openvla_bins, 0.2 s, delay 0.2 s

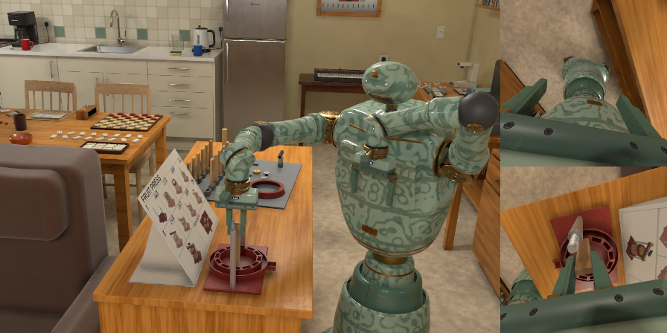R -38 175 1447, -3 94 34, -99 -7 10, 23. L 354 83 1535, -1 94 35, -70 -26 67, 110. Base. Camera 832, 2 -94 -35

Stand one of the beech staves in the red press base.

127 131 130 128 128 128 0 128 128 128 128 128 128 255 128 128 128
